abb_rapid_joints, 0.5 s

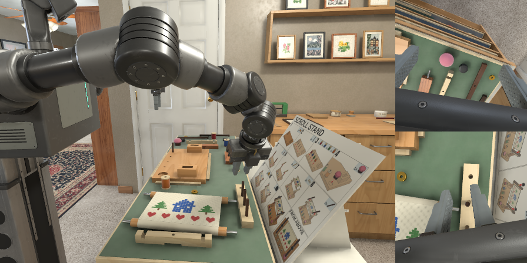R joints 103 18 -128 66 -35 45 -121, 656 -131 121, -6 50 -86, 99 12 0, 26. L joints -4 125 3 129 -65 26 136, 336 488 243, 0 0 -100, 0 100 0, 110. Torso joints 713. Base. Camera 490 -741 399, 5 97 -24, 100 -6 -1
T_ROB_R: MoveAbsJ [103.0,18.2,-127.7,65.6,-35.0,44.5,-121.3], vmax, fine, tool0;
T_ROB_R: g_MoveTo 25.8;
T_ROB_L: MoveAbsJ [-3.6,125.2,2.8,128.5,-65.3,25.9,136.3], vmax, fine, tool0;
T_ROB_L: g_MoveTo 110.0;
Set_torso [713.0];
Set_base [0.0,0.0,0.0];

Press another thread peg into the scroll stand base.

T_ROB_R: MoveAbsJ [102.8,18.0,-128.6,63.9,-34.9,45.5,-122.3], vmax, fine, tool0;
T_ROB_L: MoveAbsJ [-3.7,125.3,2.8,128.5,-65.2,25.9,136.3], vmax, fine, tool0;
